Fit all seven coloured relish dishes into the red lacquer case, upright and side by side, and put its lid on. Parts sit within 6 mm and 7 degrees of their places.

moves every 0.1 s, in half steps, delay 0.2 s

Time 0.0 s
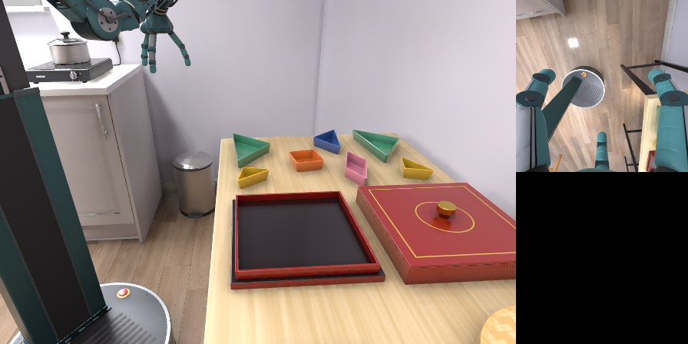C527 R422541525500600500583500444148t500416653i573542653m427542653e404506462

hold
R508502482500506500500t500506500i495497500m505497500
R519506453502514501500t500512500i490494500m510494500
R531510419503526499500t500511500i490494500m510494500
R541514390504534497500t500509500i491495500m509495500
R548516373505540498500t500506500i491495500m509495500
R550516370504542500500t500505500i491495500m509495500
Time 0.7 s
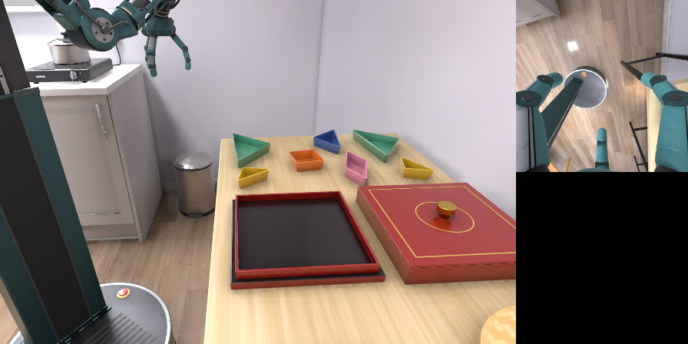C527 R428543511501600502573501431126t500429653i561535653m439535653e403514450

R547514375503540499500t500505500i491495500m509495500
R545514383501536498500t500507500i491495500m509495500
R537512401501532498500t500508500i491495500m509495500
R527510428501524498500t500508500i490494500m510494500
R516506459501514498500t500508500i490494500m510494500
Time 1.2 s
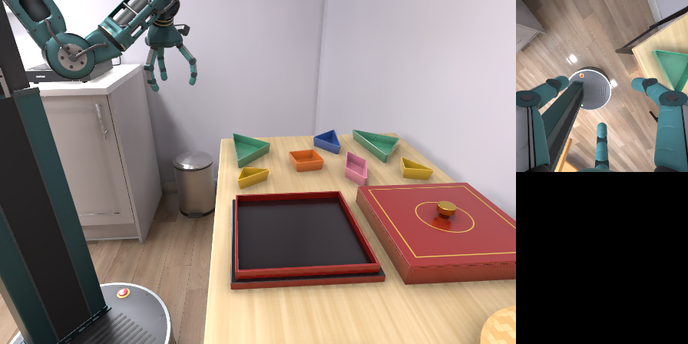C527 R439547482502600505548503412101t500437653i549528653m451528653e399522432

R507502483t500508500i490494500m510494500
Rt500508500i490494500m510494500
Rt500509500i495497500m505497500
Rt500512500i495497500m505497500
Rt500512500
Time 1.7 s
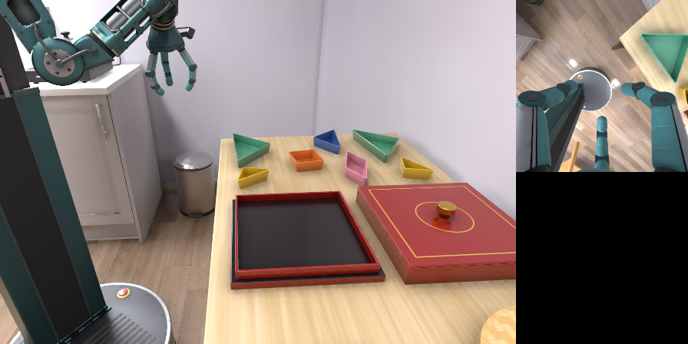C527 R442548474504600506540504408068t500451653i534520653m466520653e396524427

Rt500507498i489494497m511494497 B502500502
Rt500502500i499500500m501500500 B510500508
Rt500501500 B521500518
B533501530
R506502497i502501500m498501500 B544502540
